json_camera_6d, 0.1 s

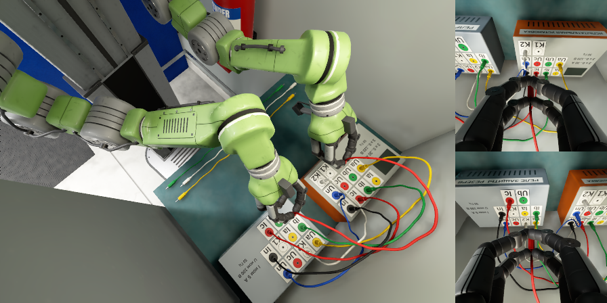R 131 124 480, 44 64 63, 73 -66 16, 0, tips 18 -7 143, 18 2 141, -18 8 145, -18 -8 145. L 256 12 509, 43 64 63, 74 -66 16, 0, tips 18 3 146, 18 -5 147, -18 -8 145, -18 8 145. Base. Camera 746, -6 -30 -95
{"right": {"position": [0.131, 0.124, 0.480], "rotation": [-0.520, -0.392, 0.759, 0.735, -0.658, 0.163], "gripper": 0.000, "thumb": [0.018, -0.007, 0.143], "index": [0.018, 0.002, 0.141], "middle": [-0.018, 0.008, 0.145], "ring": [-0.018, -0.008, 0.145]}, "left": {"position": [0.256, 0.012, 0.509], "rotation": [-0.522, -0.395, 0.756, 0.735, -0.658, 0.164], "gripper": 0.000, "thumb": [0.018, 0.003, 0.146], "index": [0.018, -0.005, 0.147], "middle": [-0.018, -0.008, 0.145], "ring": [-0.018, 0.008, 0.145]}, "base": [0.000, 0.000, 0.000]}

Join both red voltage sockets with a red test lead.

{"right": {"position": [0.134, 0.133, 0.477], "rotation": [-0.515, -0.397, 0.759, 0.741, -0.652, 0.161], "gripper": 0.000, "thumb": [0.018, 0.024, 0.120], "index": [0.018, -0.037, 0.107], "middle": [-0.018, -0.039, 0.102], "ring": [-0.018, 0.039, 0.102]}, "left": {"position": [0.262, 0.014, 0.508], "rotation": [-0.517, -0.400, 0.757, 0.741, -0.652, 0.162], "gripper": 0.000, "thumb": [0.018, -0.035, 0.114], "index": [0.018, 0.048, 0.094], "middle": [-0.018, 0.039, 0.101], "ring": [-0.018, -0.039, 0.102]}, "base": [0.000, 0.000, 0.000]}
